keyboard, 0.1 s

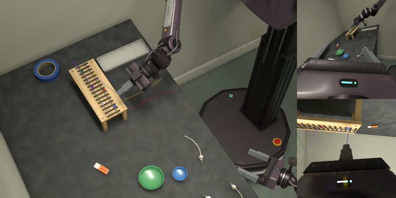R -152 1591 1019, -77 43 -46, 57 15 -81, 0. L 303 1539 691, -87 7 48, 47 41 78, 110. Base. Camera 2604, -2 85 53, 100 3 0

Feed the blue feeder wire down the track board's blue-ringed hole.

R> a7 f3 s5 k1 j1
